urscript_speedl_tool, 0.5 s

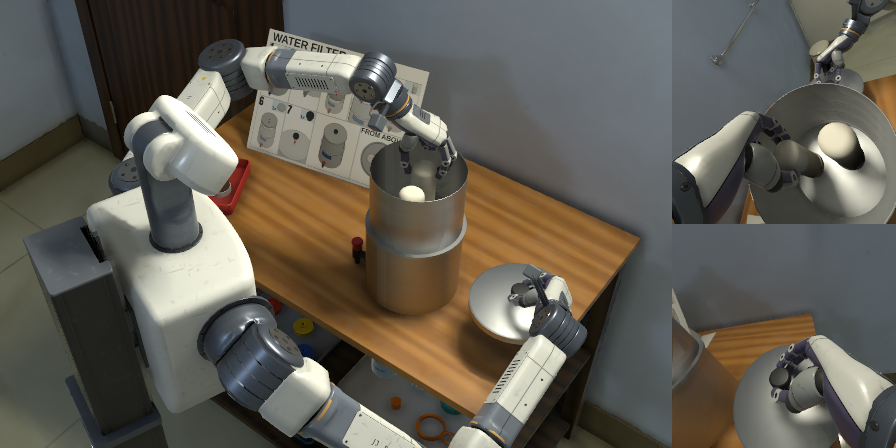R 327 1236 1100, -47 64 60, 79 0 61, 26, tips 14 26 124, 23 68 125, 5 66 125, -10 43 56, -22 41 51. L 149 1090 1292, 0 100 0, -99 0 14, 44, tips 15 -16 125, 24 -75 125, 7 -76 126, -10 -40 66, -22 -39 59. Camera 1370, -1 69 72, 100 2 0

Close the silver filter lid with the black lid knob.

speedl(in_tool([0.000, 0.000, 0.000, 0.00, 0.00, 0.00]), a=5) # right
rq_move(224) # right
set_thumb([0.000, 0.000, 0.000]) # right
set_index([0.000, 0.000, 0.000]) # right
set_middle([0.000, 0.000, 0.000]) # right
set_ring([0.000, 0.000, 0.000]) # right
set_little([0.000, 0.000, 0.000]) # right
speedl(in_tool([0.000, 0.000, 0.001, 0.00, 0.00, 0.91]), a=5) # left
rq_move(180) # left
set_thumb([0.000, -0.014, -0.005]) # left
set_index([-0.002, -0.003, -0.001]) # left
set_middle([-0.002, -0.005, -0.002]) # left
set_ring([0.000, 0.000, -0.005]) # left
set_little([0.002, -0.002, -0.002]) # left
